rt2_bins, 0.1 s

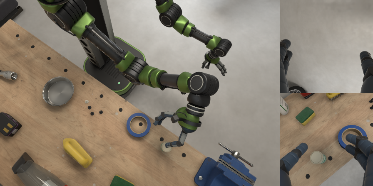R 661 -379 1052, -31 -65 -69, -83 54 -13, 72, tips 0 -45 146, 12 44 147, -12 44 147. L 727 221 641, 48 0 -88, -88 0 -48, 126, tips 0 75 145, 12 -74 147, -12 -74 147. Camera 620 -477 1749, -17 24 -96, 81 58 0

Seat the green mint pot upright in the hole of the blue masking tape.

0 136 127 122 132 132 137 107 128 128 128 128 128 128 128 128 128 128 128 128 128 128 128 0 128 128 128 128 128 128 128 128 128
